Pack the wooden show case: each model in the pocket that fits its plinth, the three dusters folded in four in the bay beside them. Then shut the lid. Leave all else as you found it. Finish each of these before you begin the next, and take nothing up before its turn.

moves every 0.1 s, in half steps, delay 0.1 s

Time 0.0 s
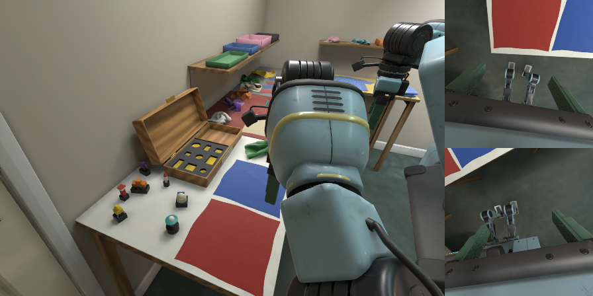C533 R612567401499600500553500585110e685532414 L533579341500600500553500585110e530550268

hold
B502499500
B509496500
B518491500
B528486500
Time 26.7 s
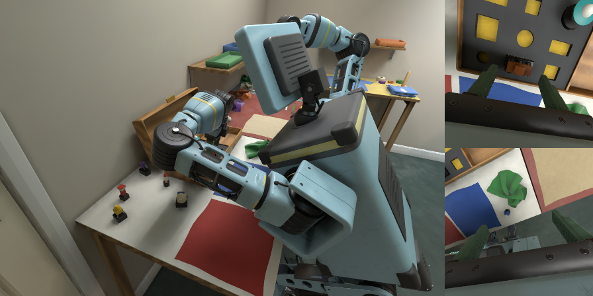C533 R560567484499600500553500585110e633532497 L492624440484598506536500593072e470573366

L476470486499502502496
L455462471e494482459
L434466459502500501495e489486439
L422478451502502501500
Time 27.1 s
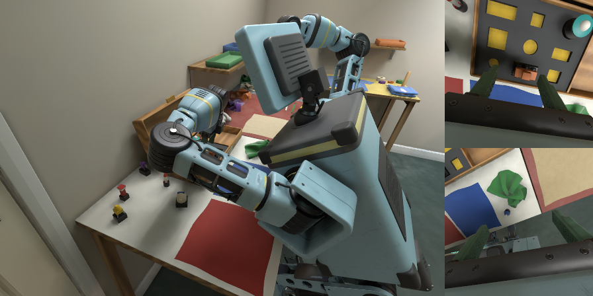C533 R560567484499600500553500585110e633532497 L483617435483598507537500593063e469570358

L419492448500502503500
L418500450502502504500
L418502450502502504495
L419504448500502503500
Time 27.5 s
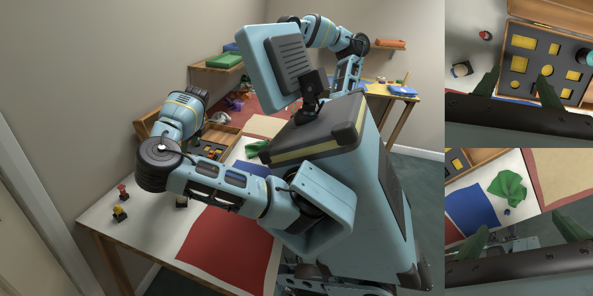C533 R560567484499600500553500585110e633532497 L465617424481598508539500592058e466573344

L419502448500502503497e497512444
L419502448500502503500e501508447
L419502448500502503497e500512454
L419502448500502503500e502512455
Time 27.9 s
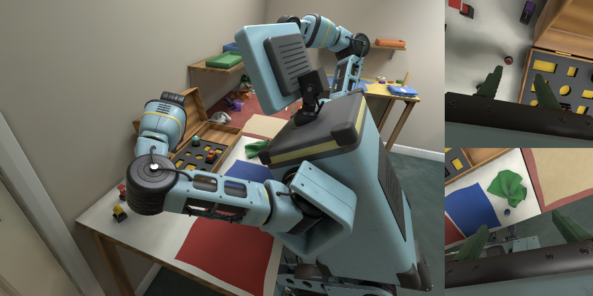C533 R560567484499600500553500585110e633532497 L448617413480598509540500591052e466576332

L419504448500502503497
L419504448502500504500
L418504450502500504497
L421512449500502503500
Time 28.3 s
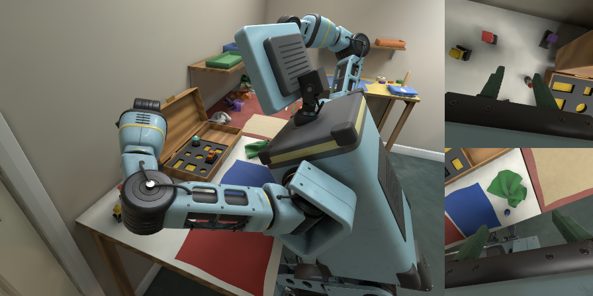C533 R560567484499600500553500585110e633532497 L430618402478597510541500591046e467579324

L426522453500502503500e502510480
L440536463
L460546474500500503500
L479548485
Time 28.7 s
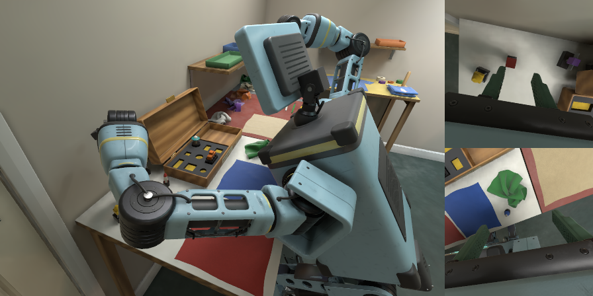C533 R560567484499600500553500585110e633532497 L418625393477597511542500591046e467583320

L490536493
L497518498
L500506500
hold
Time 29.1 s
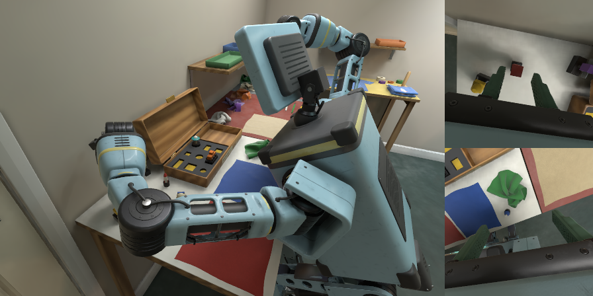C533 R560567484499600500553500585110e633532497 L416630392476597511542500591046e467585320

hold
L497510500
L494524498
L491538499
L491546499
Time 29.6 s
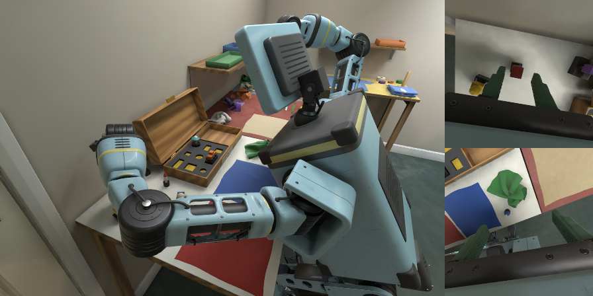C533 R560567484499600500553500585110e633532497 L416634392476597511542500591046e466587320

L496548499
L496542499
L497530500
L500520500
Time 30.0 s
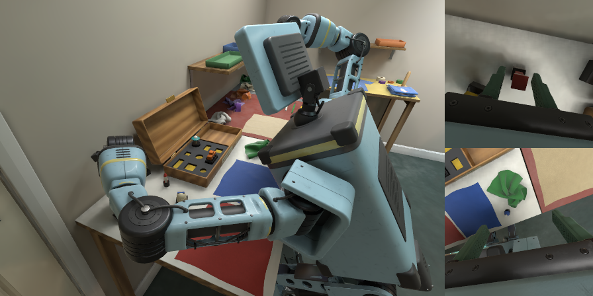C533 R560567484499600500553500585110e633532497 L414643392476597511542500591046e466591320

L500512500
hold
hold
L500498500500500500472
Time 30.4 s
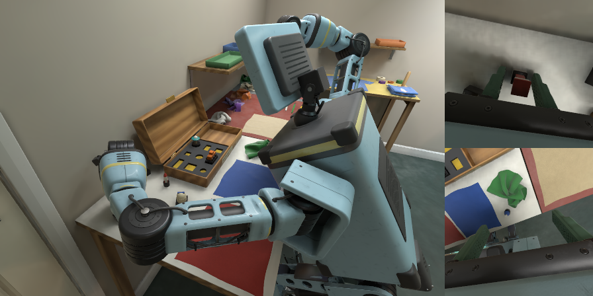C533 R560567484499600500553500585110e633532497 L414645392476597511542500591046e466592320

hold
hold
hold
hold
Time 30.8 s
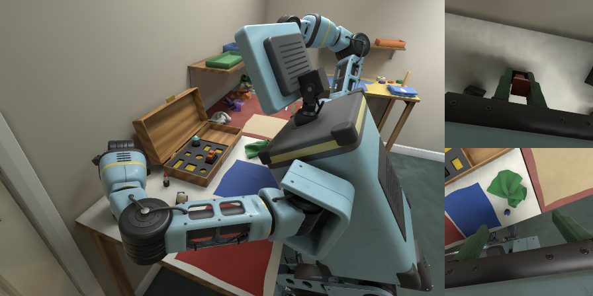C533 R560567484499600500553500585110e633532497 L414645392476597511542500591023e466592320

hold
L500500500500500500494
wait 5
L500482500e500484503
L500458500
L502432501
L503420500
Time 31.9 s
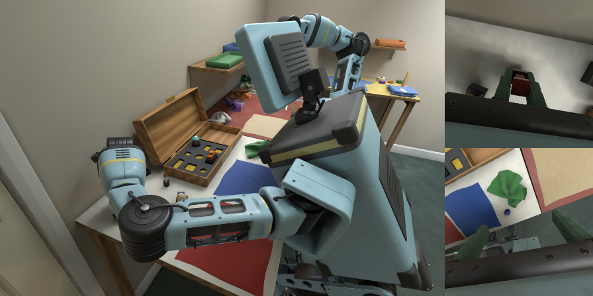C533 R560567484500600500553500585110e633531497 L414639392476597511542500591023e466588320

L507410505
L516414511
L535430527e503464517
L553452539500498500500e502470518
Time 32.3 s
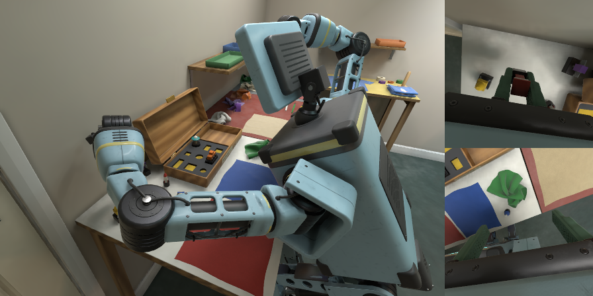C533 R560567484500600500553500585110e633532497 L417621394476597511542500591023e467581322

L567474547500496500500e500478522
L573488553501496498500
L575500553
L575502553498496499500
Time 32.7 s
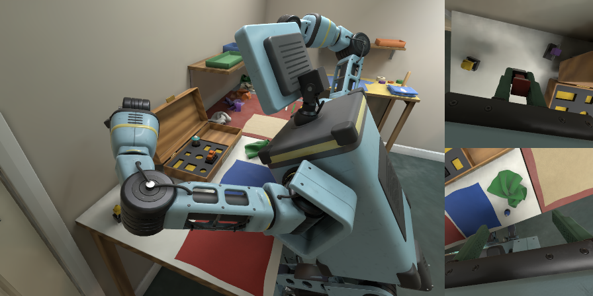C533 R560567484499600500553500585110e633532497 L431616404476597511540500592023e466578327

L570500557500496500500
L567498561e498486548
L562500568501498498500e501482554
L554500572
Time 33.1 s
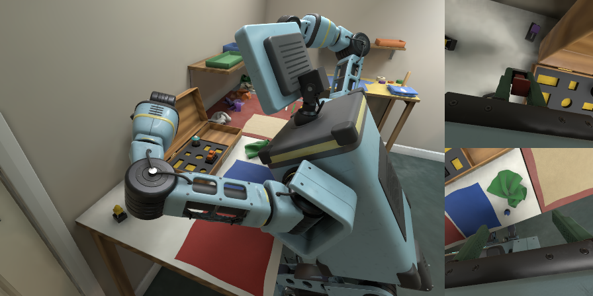C533 R560567484500600500553500585110e633532497 L446616417476597510538500593023e466575337

L545500578
L540502582500500500500
L536502584
L536504584e518490583
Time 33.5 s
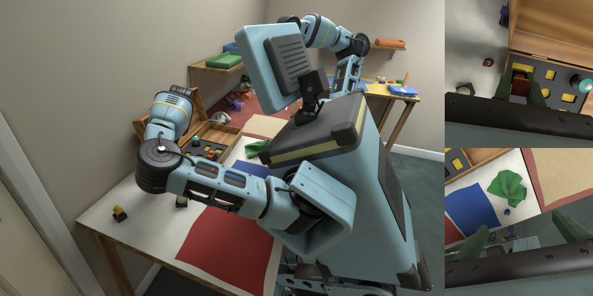C533 R560567484499600500553500585110e633532497 L456616434476597510537500593023e467573355

L534516580
L530530572
L520550548
L509556526
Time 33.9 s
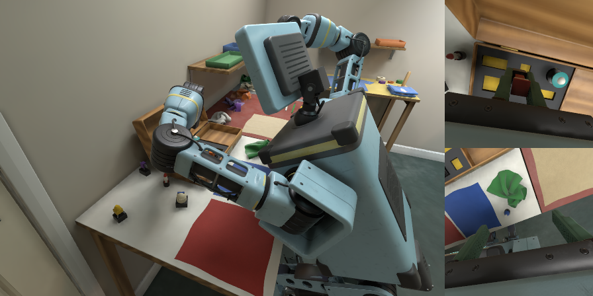C533 R560567484500600500553500585110e633532497 L463621450476597510537500593023e471575369

L503550510
L500536503
L500518500
hold
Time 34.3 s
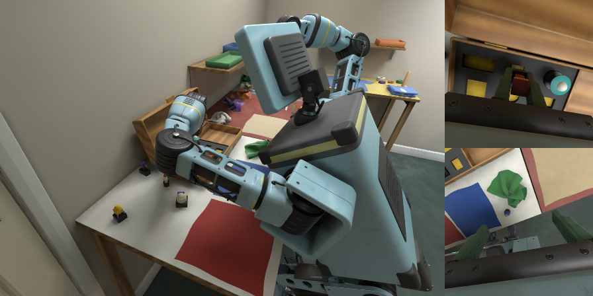C533 R560567484499600500553500585110e633532497 L463630452476597510537500593023e470580370

L501500498
hold
hold
L500504500
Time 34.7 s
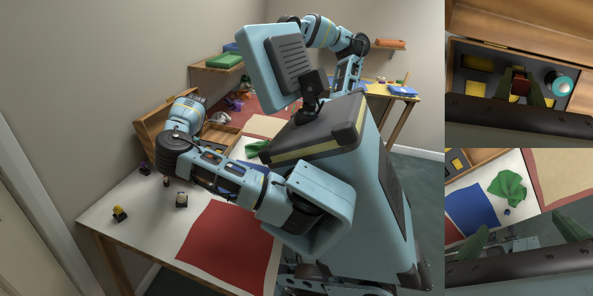C533 R560567484499600500553500585110e633532497 L463630452476597510537500593023e470580370

L500510500500502500500e499498502
L500512500
L501510498
L501510498
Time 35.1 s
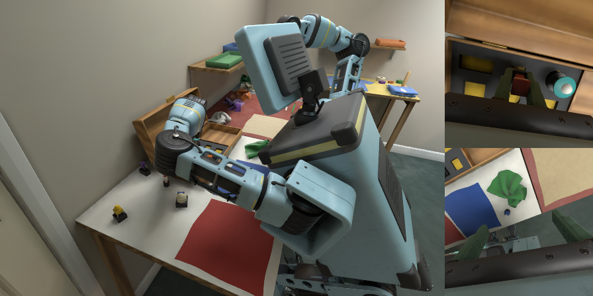C533 R560567484499600500553500585110e633532497 L463632452476597510538500592023e470580369

L500510500
L499510502
L500510500
L500510500
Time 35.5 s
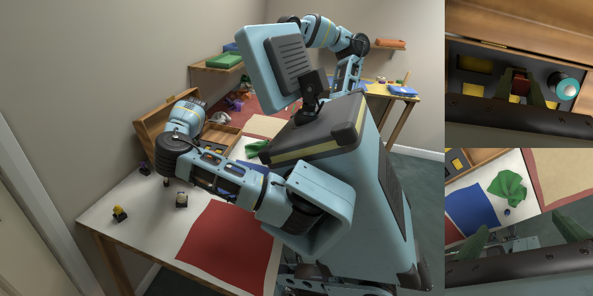C533 R560567484499600500553500585110e633532497 L464634452476597510538500592023e469581369

L498510499
L500512500
L500512500
hold
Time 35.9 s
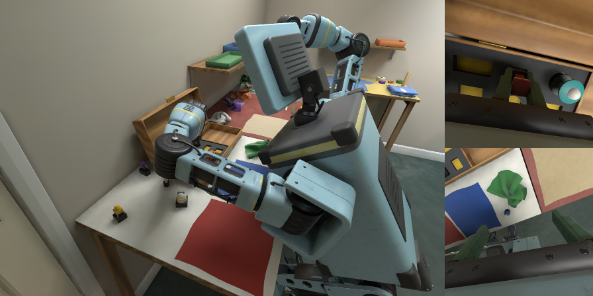C533 R560567484499600500553500585110e633532497 L463637452476597510538499592023e469582370

L501504498
hold
L500500500
hold
hold
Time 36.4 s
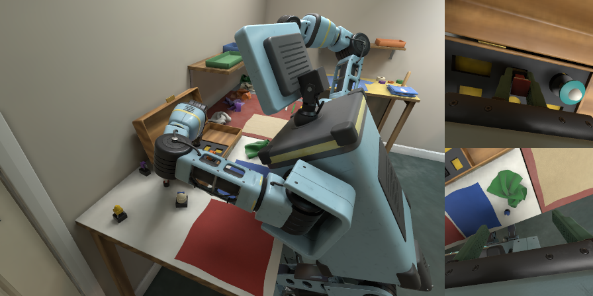C533 R560567484499600500553500585110e633532497 L463637452476597510538500592023e469582370

hold
hold
hold
L500500500500500500517
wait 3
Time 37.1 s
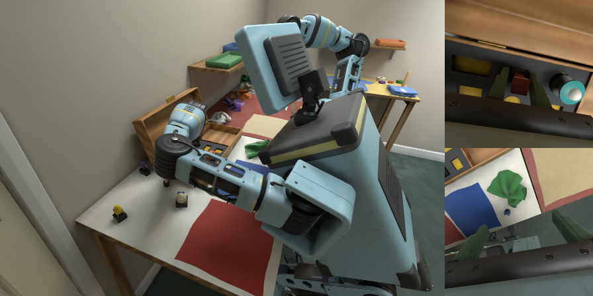C533 R560567484499600500553500585110e633532497 L463637452476597510538500592040e469582370

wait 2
L501498498
L501488498
L504472498
L506456499
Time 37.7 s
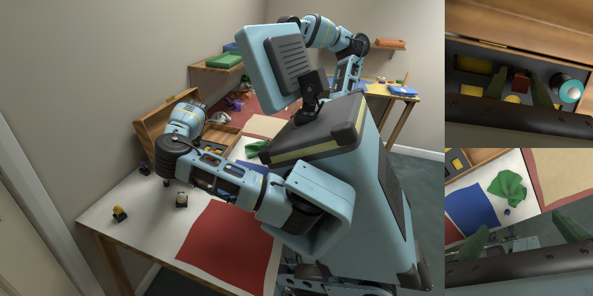C533 R560567484499600500553500585110e633532497 L464634452476597510538500592040e469581369

L507446497
L507444497
L507448497
L504470498
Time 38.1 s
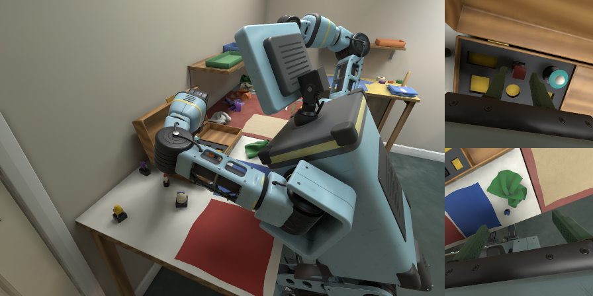C533 R560567484499600500553500585110e633532497 L465623451476597510538499592040e470576369

L500490500
hold
hold
L499494492500508500503
